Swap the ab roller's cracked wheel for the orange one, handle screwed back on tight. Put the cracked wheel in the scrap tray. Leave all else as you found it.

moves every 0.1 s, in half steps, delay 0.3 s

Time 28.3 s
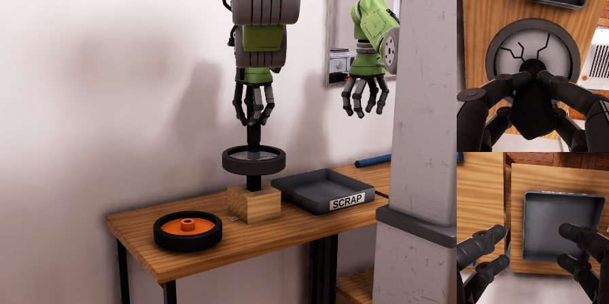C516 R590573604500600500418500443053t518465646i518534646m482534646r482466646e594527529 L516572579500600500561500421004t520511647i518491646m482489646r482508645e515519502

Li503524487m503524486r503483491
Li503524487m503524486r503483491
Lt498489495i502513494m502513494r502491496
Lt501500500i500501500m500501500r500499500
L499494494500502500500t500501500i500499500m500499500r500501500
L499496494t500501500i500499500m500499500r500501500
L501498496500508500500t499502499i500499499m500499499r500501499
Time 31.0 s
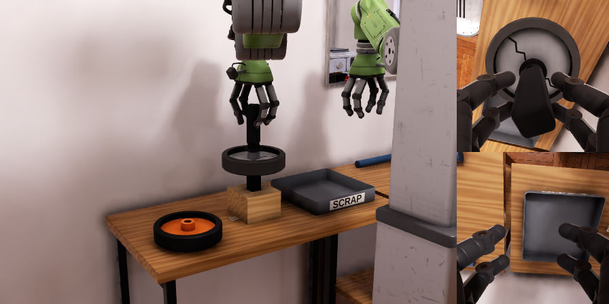C516 R590573604500600500418500443053t518465646i518534646m482534646r482466646e594527529 L516572579500600500435499576035t519526647i518474646m482475646r482526646e515515502

L498498496500606500500
L499498494500606500500
L501498496500606500500
L500498497500608500500
L500498497500608500500
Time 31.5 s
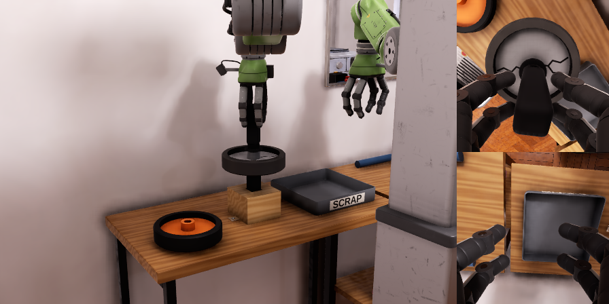C516 R590573604500600500418500443053t518465646i518534646m482534646r482466646e594527529 L516572579500600500530500595035t519526647i518474646m482475646r482526646e515513502

L498498496501608498500
L500498497501606498500
L500498497500606500500
L500498497502606501500
L501498496500592500500
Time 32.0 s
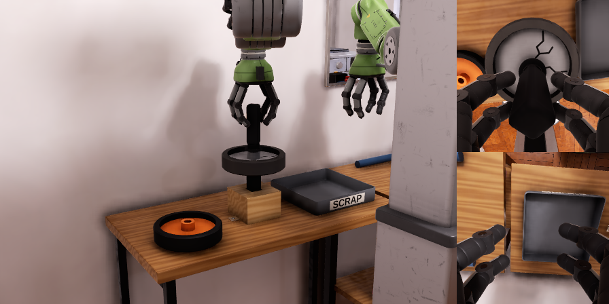C516 R590573604500600500418500443053t518465646i518534646m482534646r482466646e594527529 L516572579500600500597500525035t519526647i518474646m482475646r482526646e515510502

L499498494500566500500
L500498497500546500500
L500498497500540500500
Re500502503 L500498497500540500500e499476504
L498498496500534500500
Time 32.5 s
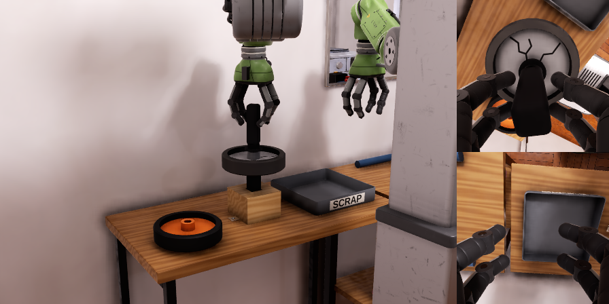C516 R590573604500600500418500443053t518465646i518534646m482534646r482466646e594527529 L516572579500600500585500447035t519526647i518474646m482475646r482526646e515507501

L498498496501518498500
hold
hold
L501498496
Lt500496500i500504500m500504500r500496500
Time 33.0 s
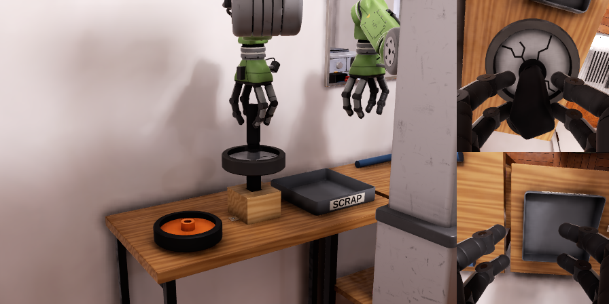C516 R590573604500600500418500443053t518465646i518534646m482534646r482466646e594527529 L516572579500600500567500426035t519526647i518474646m482475646r482526646e515503502

Lt500495500i500505500
Lt500495500m500504500r500496500
Re500502503 L500498497500498500500t500495500i500505500m500504500r500496500e501490506
Lt500495500i500505500m500504500r500496500e501494506
L500496497500498500500t500495500i500505500m500504500r500496500
L499498494500498500500t500495500i500505500m500504500r500496500
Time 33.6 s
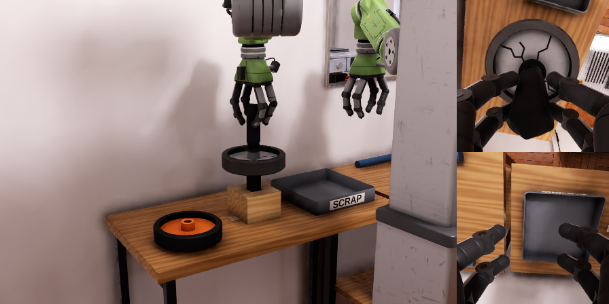C516 R590573604500600500418500443053t518465646i518534646m482534646r482466646e594527529 L516572579500600500567500426026t519520647i518479646m482479646r482522646e515503502

L500498497502498501500t500495500i500505500m500504500r500496500
L500500497500494500500t499495500i500505500m500504500r500496500
L498498496500482500500t499500500i500505500m500499500r500496500e500508503
Re498496503 L498498496500462500500i500505500r500496500
L500498497500430500500t500501499i500505500r500495500
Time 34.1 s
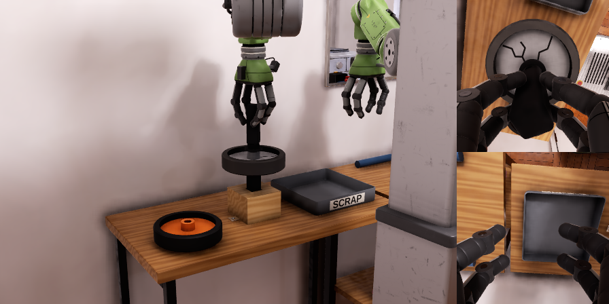C516 R590573604500600500418500443053t518465646i518534646m482534646r482466646e594528529 L516572579500600500569500428011t519513647i518486647m482483647r482516646e515502502

L500498497500406500500i500506500m500501500r500495500
L499500494500398500500i500506500m500501500r500494500
L499500494500396500500i500506499r500494500
L499500494500396500500r500493499
L499500494500396500500t500495498i500509496m500506498r500492496
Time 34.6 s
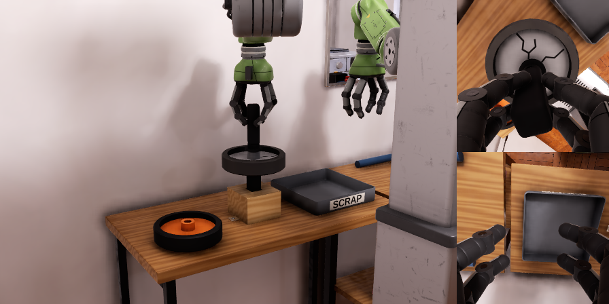C516 R590573604500600500418500443053t518465646i518534646m482534646r482466646e594527529 L516572579500600500598500478010t518516647i518490648m482482647r482512647e515505502

L499500494500396500500t500486494i500523488m500521492r500479489
L501500496500396500500t500477488i500534478m500533483r500467479
L500500497500394500500t500474486i500538474m500535480r500463476
L500498497500396500500m500532481r500465477
L501498496500396500500m500531482
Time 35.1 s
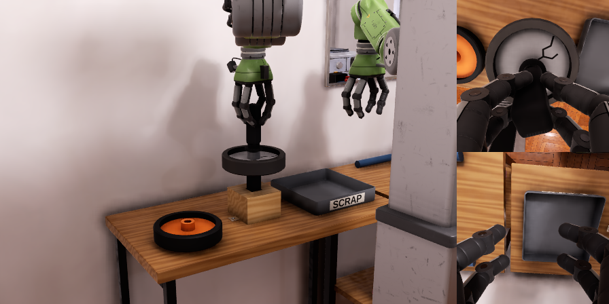C516 R590573604500600500418500443053t518465646i518534646m482534646r482466646e594527529 L516572579500600500572500569006t519514646i518493647m482485646r482509647e515509501

L501496496500396500500t499476488
L501496496500396500500r500466478
L500498497500396500500
L500498497501396498500
L500498497501396498500
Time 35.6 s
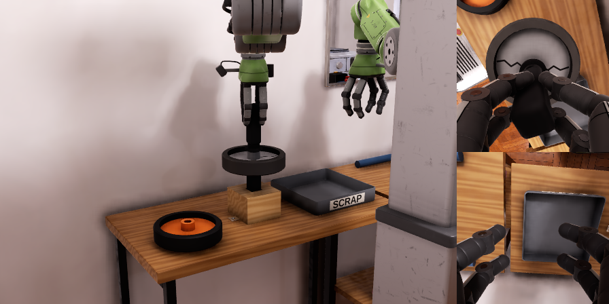C516 R590573604500600500418500443053t518465646i518534646m482534646r482466646e594527529 L516572579500600500482500598004t519513646i518493647m482487645r482508646e515512501

L500498497500396500500
L500498497500396500500
L500498497500394500500
L501496496500396500500
L501498496500396500500
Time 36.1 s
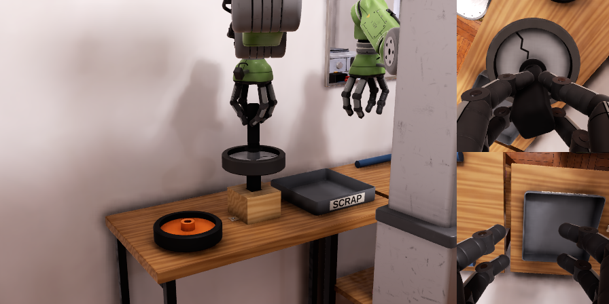C516 R590573604500600500418500443053t518465646i518534646m482534646r482466646e594527529 L516572579500600500408500540004t519513646i518493647m482487645r482508646e515514502

L500498497503396500500
L500496497502396501500
L500496497500396500500
L500498497501394498500
L500498497501394498500
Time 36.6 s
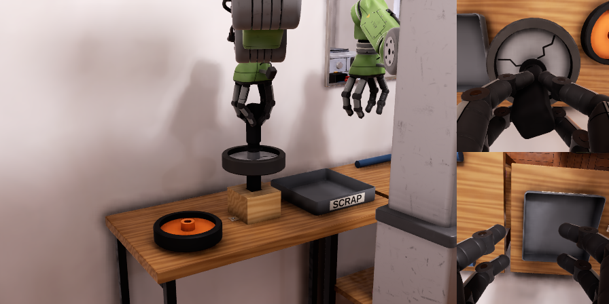C516 R590573604500600500418500443053t518465646i518534646m482534646r482466646e594527529 L516572579500600500416500446004t519513646i518493647m482487645r482508646e515516502

L501496496500396500500
L501496496500412500500
L500498497500452500500
hold
hold
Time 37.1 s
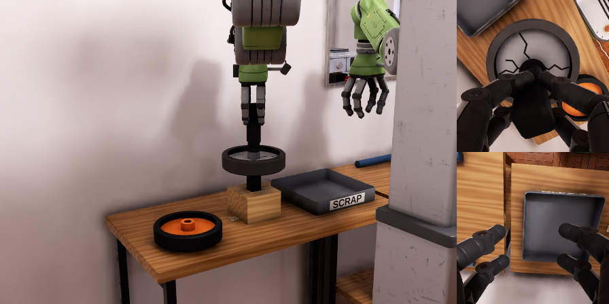C516 R590573604500600500418500443053t518465646i518534646m482534646r482466646e594527529 L516572579500600500498500400004t519512646i518493647m482487645r482508646e515517502

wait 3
Lt498477487i501537475m501531482r501466478
Li501537475m501531482r501466478
Li501537475m501531482r501466478
Lt498478488i501535477m501529484r501468480
Lt498484492i502528484m502521490r502475486
Lt499490496i501518492m501513495r501484493
Lt500498499i500503499m500503499r500497499
L499500494500502500500t500501500i500499500m500499500r500501500
hold
L500500497500506500500t500501499i500499499m500499499r500501499
L500500497500518500500t500502500i500498500m500498500r500502500
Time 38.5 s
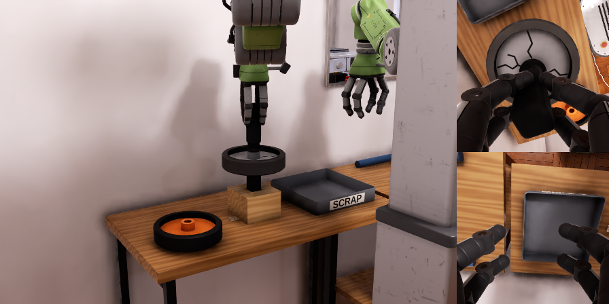C516 R590573604500600500418500443053t518465646i518534646m482534646r482466646e594527529 L516572579500600500510500401005t519514646i518492647m482486646r482509647e515517502

L501500496500542500500t500508500i500490499m500492500r500511500
L501500496500574500500t499512501i500481499m500488501r500517500
L500498497502598501500t499509501i500481499m500491501r500517500
L500496497502606501500t499503501i500491500m500497501r500508500
L498498496500608500500i500499500r500501500
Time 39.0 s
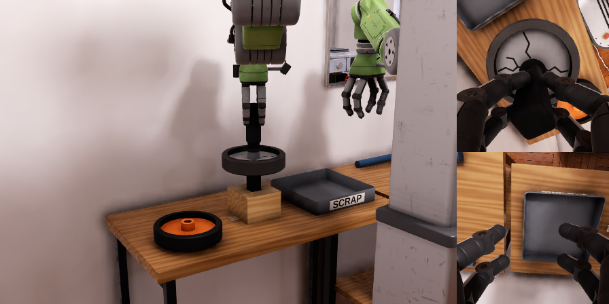C516 R590573604500600500418500443053t518465646i518534646m482534646r482466646e594527529 L516572579500600500493500400014t519518646i518488647m482482646r482514646e515517502

L498498496500608500500r500498500
L500498497500608500500r500498500
L500498497500608500500
L500498497500608500500
L500498497500608500500
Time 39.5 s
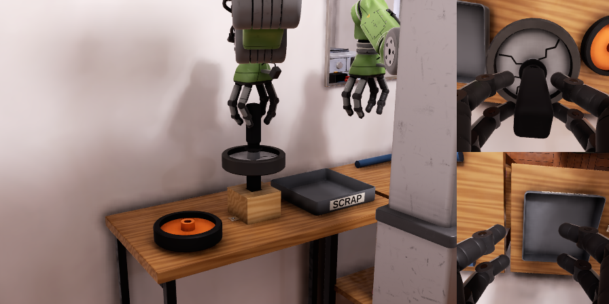C516 R590573604500600500418500443053t518465646i518534646m482534646r482466646e594527529 L516572579500600500413500450036t518525647i518473646m482475647r482527647e515517502

L499498494500610500500
L499496494500608500500
L500498497500608500500
L500498497500608500500
L500498497502608501500
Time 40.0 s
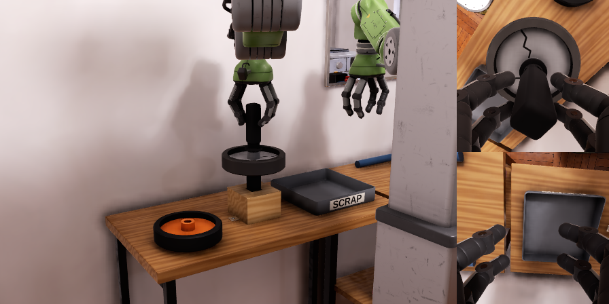C516 R590573604500600500418500443053t518465646i518534646m482534646r482466646e594527529 L516572579500600500412500548035t518525647i518474646m482475647r482526646e515515502

L500498497502608501500
L501498496500608500500
L500498497500608500500
L498498496500608500500
L499498494500610500500
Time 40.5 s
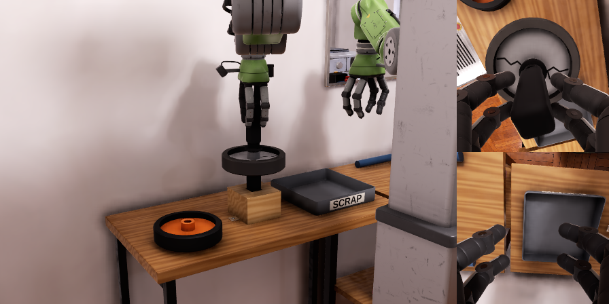C516 R590573604500600500418500443053t518465646i518534646m482534646r482466646e594527529 L516572579500600500495500600035t518525647i518474646m482475647r482526646e515513502

L498498496500608500500
L500498497500608500500
L500498497501608498500
L501498496501608498500
Re500502503 L500498497500592500500e500480503
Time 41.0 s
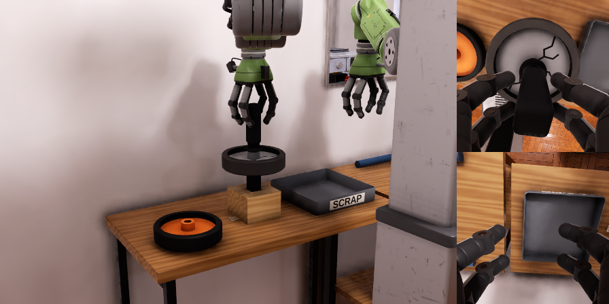C516 R590573604500600500418500443053t518465646i518534646m482534646r482466646e594527529 L516572579500600500583500556035t518525647i518474646m482475647r482526646e515510502

L500498497500550500500
L500498497500514500500
hold
hold
Lt500494499i500504500m500505499r500496500
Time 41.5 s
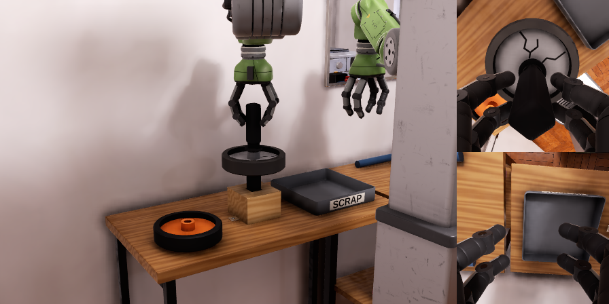C516 R590573604500600500418500443053t518465646i518534646m482534646r482466646e594527529 L516572579500600500597500477035t518525647i518474646m482475647r482526646e515506502

Lm500506499r500495500
L499498494500498500500t500494500i500504500m500506500r500495500
Lt500496500i500504500m500504500r500495500
L500498497500498500500t500496500i500504500m500504500r500495500
Lt500495500i500504500m500505500r500495500
L500498497502498501500t500495500i500504500m500505500r500495500
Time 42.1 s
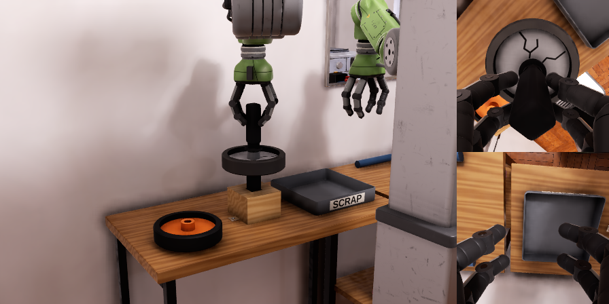C516 R590573604500600500418500443053t518465646i518534646m482534646r482466646e594527529 L516572579500600500597500477026t518519646i518478646m482480646r482522646e515506502

L500498497502496501500t500495500i500504500m500505500r500495500
L501498496501486498500t500495500i500504500m500505500r500495500
L499498494501470498500t501500500i500504500m500501500r500495500
L498498496500438500500t500501500i500504501r500495500
L500498497500408500500i500504500m500500499r500495500
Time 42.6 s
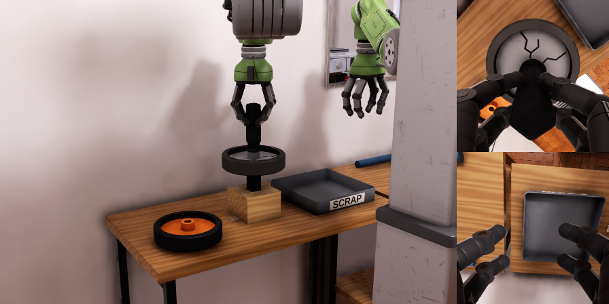C516 R590573604500600500418500443053t518465646i518534646m482534646r482466646e594527529 L516572579499600500598501479014t518513647i518483646m482486647r482515647e515506502

L500498497500394500500t500494498i500505498m500508497r500495498
L500498497500392500500t500483493i500517491m500523490r500482491
L498498496500392500500t500475487i500529483m500534481r500471482
L498498496500392500500t500474485i500532480m500536478r500467478
L500496497500390500500r500468479
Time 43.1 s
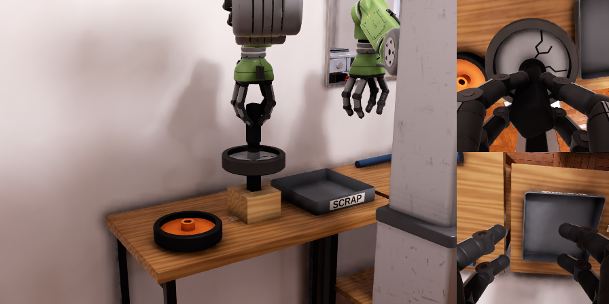C516 R590573604500600500418500443053t518465646i518534646m482534646r482466646e594527529 L516572579500600500591500542010t518514647i518488647m482485647r482509647e515509501

L500496497500390500500m500533479
L500496497500390500500
L499496494500392500500m500533480
L499496494502392501500
L501496496502392501500
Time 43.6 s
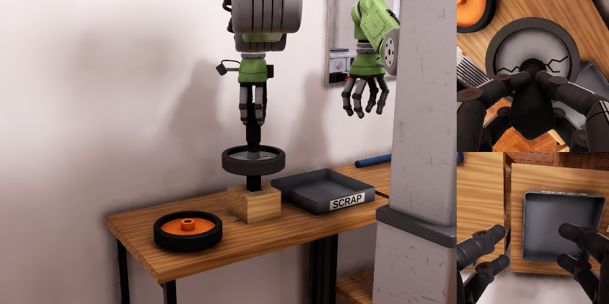C516 R590573604500600500418500443053t518465646i518534646m482534646r482466646e594527529 L516572579500600500511500599004t520510646i518490645m482490646r482507645e515512502

L500496497500392500500
L500496497500392500500
L500496497500392500500
L501496496501392498500
L499496494501390498500
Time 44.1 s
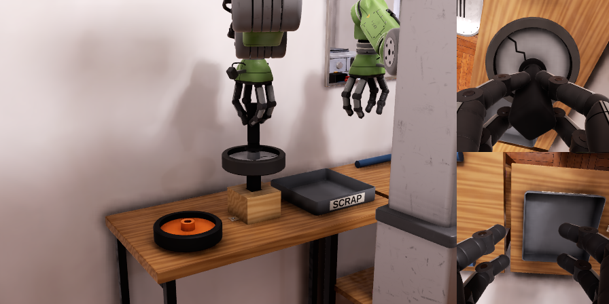C516 R590573604500600500418500443053t518465646i518534646m482534646r482466646e594527529 L516572579500600500421500561004t520510646i518490645m482490646r482508645e515515502

L499496494500390500500
L500496497500392500500
L501496496500392500500
L501496496500392500500
L500496497500392500500
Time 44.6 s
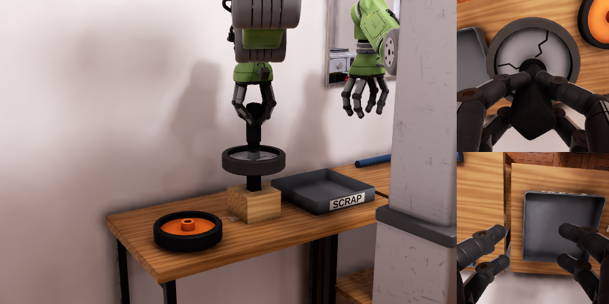C516 R590573604500600500418500443053t518465646i518534646m482534646r482466646e594527529 L516572579500600500407500464004t520510646i518490645m482490646r482508645e515516501

L500496497501392498500
L501496496501398498500
L501496496500436500500
Lt498477487i501532480m501532480r501468479
hold
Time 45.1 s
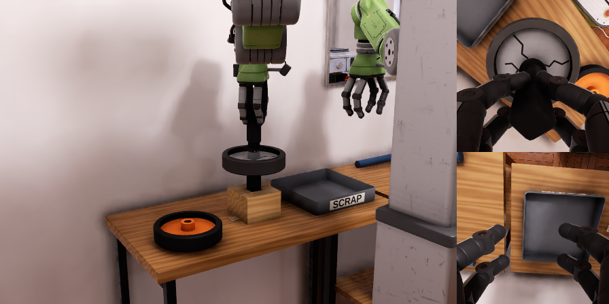C516 R590573604500600500418500443053t518465646i518534646m482534646r482466646e594527529 L516572579500600500482500402004t520510646i518490645m482490646r482508645e515517502

Li501532481m501532480r501468479
Li501532481m501532480r501468479
Li501532480m501532480r501468479
Li501532480m501532480r501468479
L500494497i501532480m501532480r501468479
Li501532480m501532480r501468479
Li501532480m501532480r501468479
Li501532480m501532480r501468479
Lt498477487i502532480m502532480r502468479
Lt499488494i501517492m501518492r501483491
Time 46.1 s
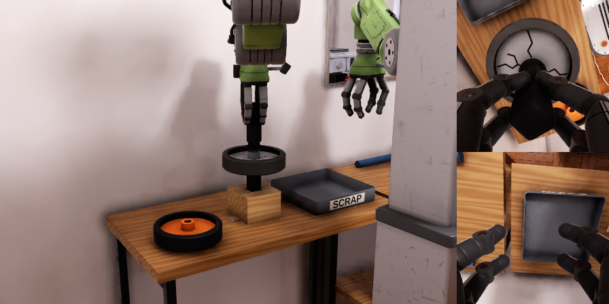C516 R590573605500600500418500443053t518465646i518534646m482534646r482466646e594527529 L516572579500600500510500400004t520510646i518490645m482490646r482508645e515518502

Lt501500500i500501500m500501500r500499500
Lt500501500i500499500m500499500r500501500
Lt500501500i500499500m500499500r500501500
L499496494500510500500t499501499i500499499m500499499r500501499
L499498494500522500500t499502499i500498499m500498499r500502499
L501498496500546500500t499509500i500491500m500491500r500511500
L501498496500576500500t499513500i500485500m500485500r500517500
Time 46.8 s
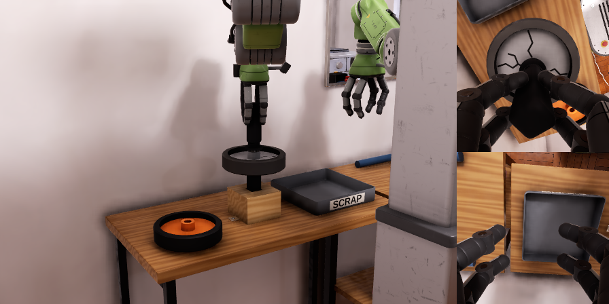C516 R590573604500600500418500443053t518465646i518534646m482534646r482466646e594527529 L516571579500600500510500400009t520512646i518487646m482488647r482510646e515517502

L499500494500596500500t499510501i500488501m500489501
L498498496500602500500i500495500r500507500
L500498497500602500500i500500501m500499500r500501500
L500500497500602500500
L500500497500604500500
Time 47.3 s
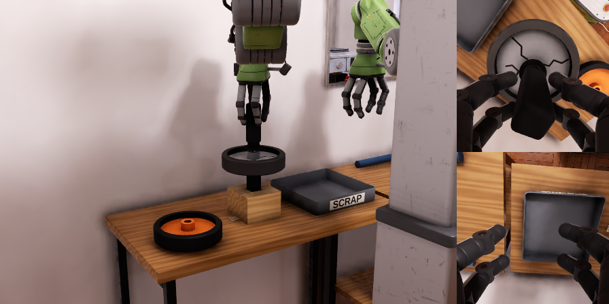C516 R590573604500600500418500443053t518465646i518534646m482534646r482466646e594527529 L516571579500600500456500410034t519524646i518475646m482476646r482525646e515517502

L500498497500604500500
L501496496500602500500
L499498494500602500500
L498498496500602500500
L500498497500602500500
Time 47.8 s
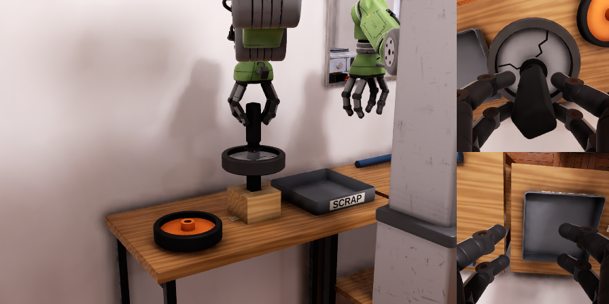C516 R590573604500600500418500443053t518465646i518534646m482534646r482466646e594527529 L516571579500600500401500486035t518526647i518474647m482475646r482526646e515516502

L500496497502604501500
L501498496502602501500
L501500496500602500500
L500498497500604500500
L498498496500602500500
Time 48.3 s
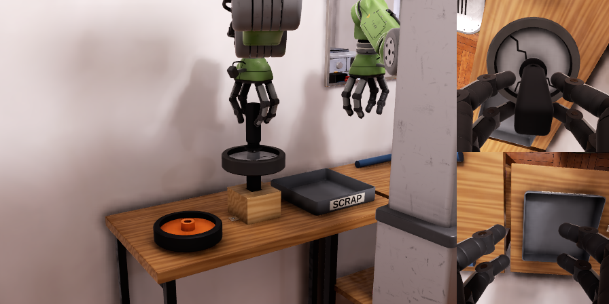C516 R590573604500600500418500443053t518465646i518534646m482534646r482466646e594527529 L516571579500600500432500574035t518526647i518474647m482475646r482526646e515514502

L498498496500602500500
L500498497500602500500
L500498497500604500500
L501498496500604500500
L500498497500602500500
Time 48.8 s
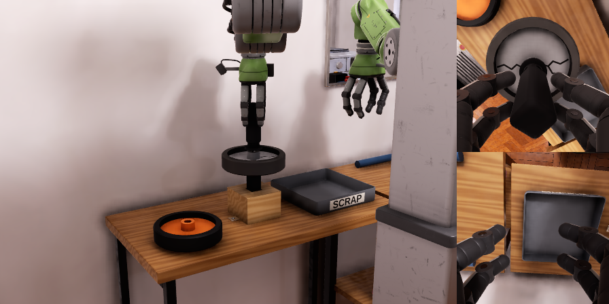C516 R590573604500600500418500443053t518465646i518534646m482534646r482466646e594527529 L516571579500600500522500598035t518526647i518474647m482475646r482526646e515512502

L498498496500602500500
L498498496501602498500
L501498496501580498500
L500498497502538501500
L500498497500510500500
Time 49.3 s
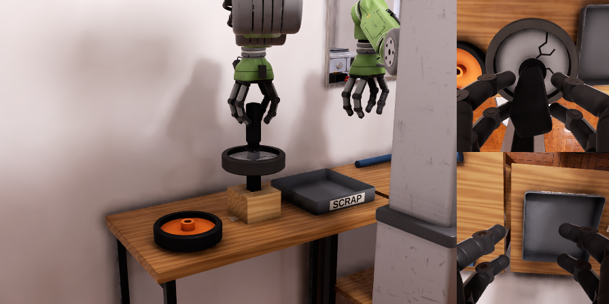C516 R590573604500600500418500443053t518465646i518534646m482534646r482466646e594527529 L516571579500600500593501537035t518526647i518474647m482475646r482526646e515509502

hold
hold
Lt500495500i500506500m500505500r500496501
L499498494502498501500
Lt500495500i500506500r500496500
